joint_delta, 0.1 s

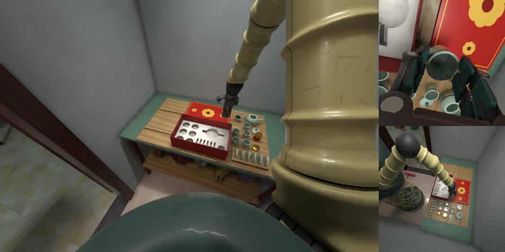R joints 141 8 -15 112 1 -17 -76, 704 -426 179, 18 -11 -98, 83 -52 21, 48. Torso joints 644. Base. Head -14 47. Camera 128 -20 733, 67 -17 -73, -25 -97 0

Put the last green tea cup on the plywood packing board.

R486542479491477517479490 B500500500 E501500
